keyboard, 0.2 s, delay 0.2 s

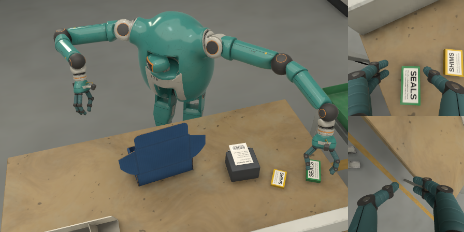R -484 1203 1321, 4 90 -43, -41 -37 -83, 29, tips 0 -24 145, 12 22 146, -12 22 147. L 523 1248 966, -8 88 -46, -96 6 27, 73, tips 0 46 146, 12 -45 146, -12 -44 146. Base. Camera 2180, -4 69 72, 100 5 0

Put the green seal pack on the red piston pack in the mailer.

L> d1 f8 w17
